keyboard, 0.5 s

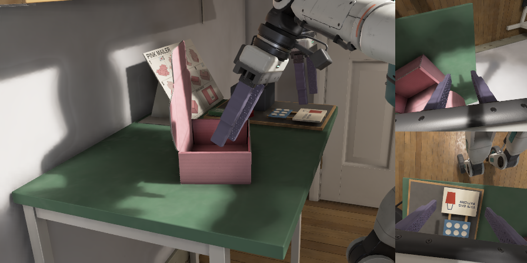R 311 315 1175, 11 99 -7, -45 -1 -89, 123. L 39 255 697, -46 89 4, -41 -18 -89, 50. Camera 1200, -2 33 94, 100 5 0

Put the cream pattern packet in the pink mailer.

R> d2 f10
